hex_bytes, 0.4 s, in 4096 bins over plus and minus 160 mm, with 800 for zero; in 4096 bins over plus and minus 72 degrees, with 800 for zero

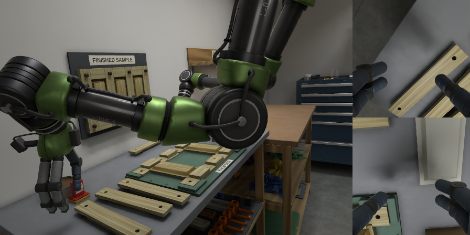R 21 271 1086, 1 100 1, 54 -1 84, 64, tips 0 -41 145, 12 40 147, -12 40 147. L -244 227 449, 0 100 0, 2 0 100, 64, tips 0 41 146, 12 -40 146, -12 -40 147. Base. Camera 320, -2 19 98, 100 9 0

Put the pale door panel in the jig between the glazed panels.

A569E489E8078047F27D78008008008008008008008008007FE8047FE8008008007D7800800800800800800800800800800800800
